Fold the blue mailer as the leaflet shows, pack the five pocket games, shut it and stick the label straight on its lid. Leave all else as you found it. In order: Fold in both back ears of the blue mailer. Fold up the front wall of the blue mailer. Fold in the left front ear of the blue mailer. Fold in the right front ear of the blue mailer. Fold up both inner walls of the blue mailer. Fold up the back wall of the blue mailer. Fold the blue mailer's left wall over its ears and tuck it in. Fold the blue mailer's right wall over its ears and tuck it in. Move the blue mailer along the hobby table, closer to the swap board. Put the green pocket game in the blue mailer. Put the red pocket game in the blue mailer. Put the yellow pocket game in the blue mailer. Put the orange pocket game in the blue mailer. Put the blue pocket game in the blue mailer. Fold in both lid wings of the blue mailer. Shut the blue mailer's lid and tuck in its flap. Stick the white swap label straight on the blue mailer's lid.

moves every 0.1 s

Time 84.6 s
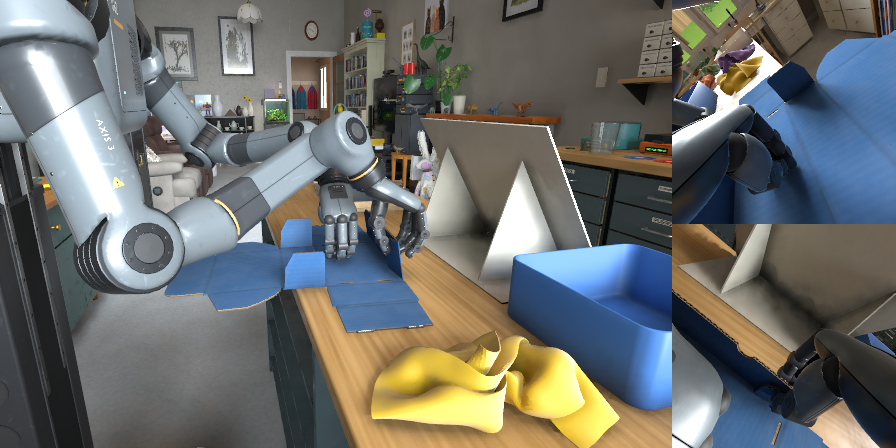C516 R529561427500600501597500524003t517530623i524549622m506549621r486560622e447538358 L500570443500600499478501598000t513453619i523456621m506446622r487449621e421524512

Rt502524490i498480492m500490498r501487499
Rt502520493i499487495m500495500
Rt501514495i499492496m500499500
Rt500508498i500495498
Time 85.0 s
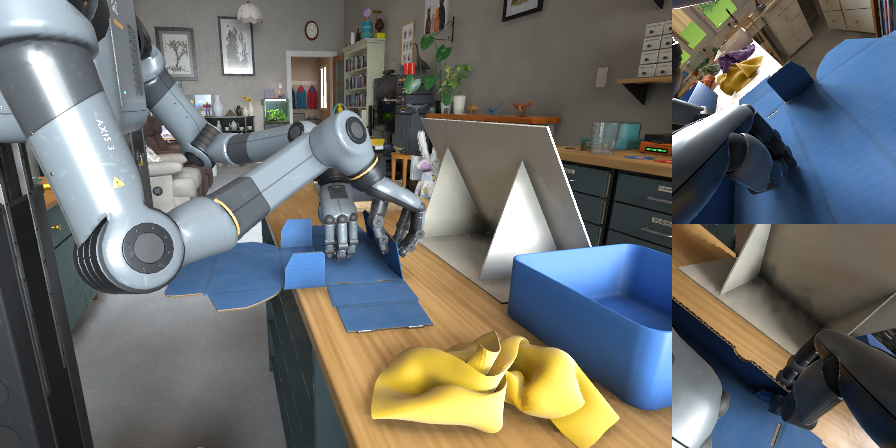C516 R529561427501600501597499524004t517526623i523546623m506546623r487548621e447538358 L500570443500600499478501598000t513453619i523456621m506446622r487449621e421524512

R500503500t500503499i500498499m500499499r500501500
R500501500t500500501i500500499m500500499r500502500
R501497500t500499500i500500499m500501499r500503500
R501491500t500498500i500501499m500501499r500503500
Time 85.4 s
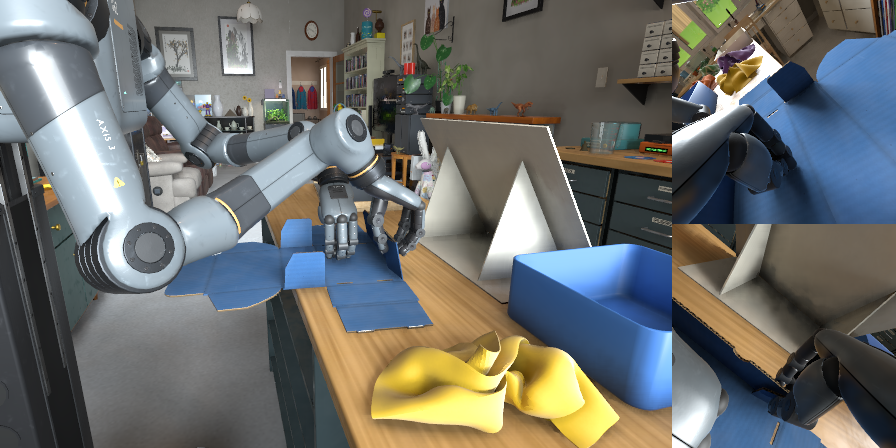C516 R529560427500600500597500524007t516525623i524549624m506548623r487549621e447538358 L500570443500600499478501598000t513453619i523456621m506446622r487449621e421524512

R501482500t500498500i500501500m500502500r500504501
R500476501t500496500i501507500m500508501r499508501
R499474502t501492500i502519501m500522502r498518501
R497476502499499500500t501489500i503526500m500524501r498521500 L501509504
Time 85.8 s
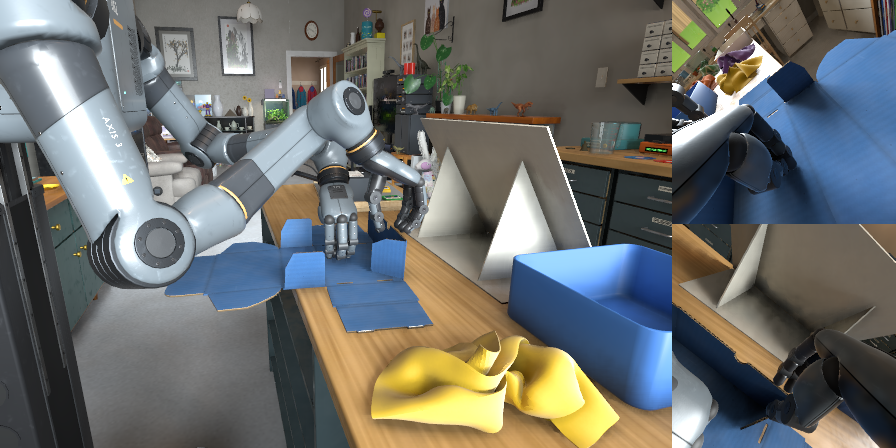C516 R528549427500600500597499524027t517518623i525561624m506562624r486563622e449538360 L500570443500600499478501598000t513453619i523456621m506446622r487449621e421524512

R495485502500492500500m500516500r499515499 L501500504
R494495502500485500500t500497500i501510500m500509500r499509499 L501489505
R493499502500482500500t500502500 L500477506
R491499501500482500500t500504500 L498469509
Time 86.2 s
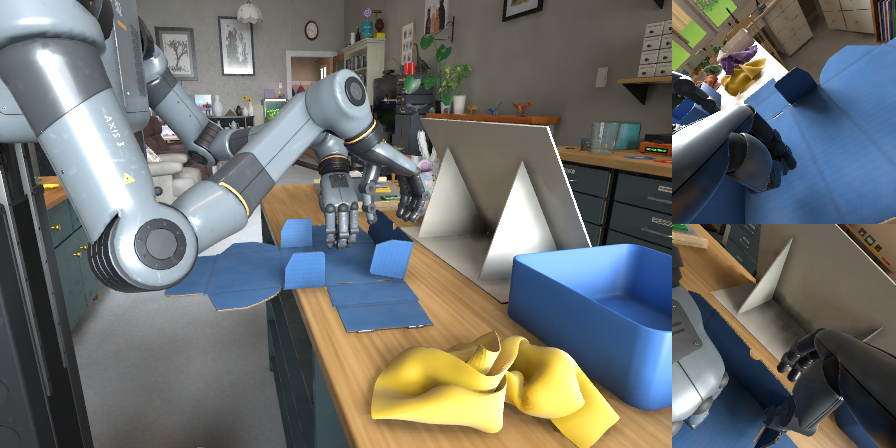C516 R525546428500600500589499545045t517514623i526576624m506575624r485575621e450537357 L500563446500600500478500597000t513453619i523456622m506445623r487449621e421523514

R490498501500482500500t500504500 L498467511499500500500
R490499502500482500500 L500468512498501500500
R491500502500482500500 L503471515496501499500
R492499501500482501500 L506474517493501499500
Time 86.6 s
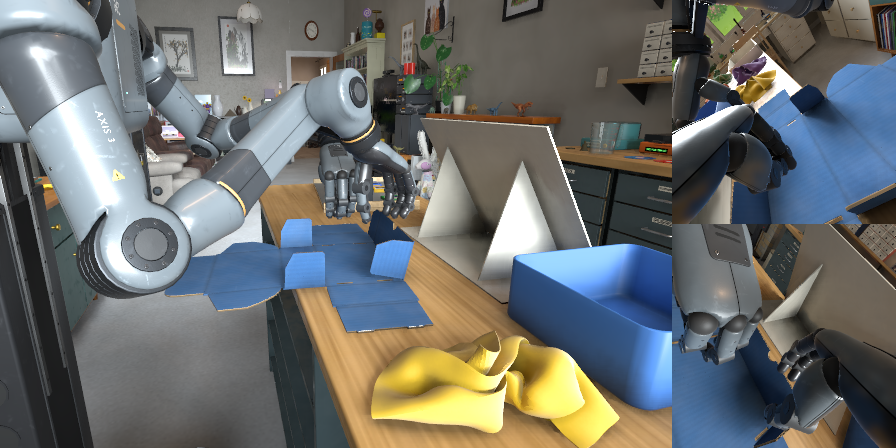C516 R521546429501600500574500568042t517517623i526576624m506575624r485576621e451536352 L500550452501600495478505598000t513453619i523456622m506445623r487449621e421519519

R491499501500482501500 L509479517490501499500
R491500502500482500500 L511484516489501498500
R491501502500482500500 L511488515489501498500
R491501502501482500500 L511491515489501498500
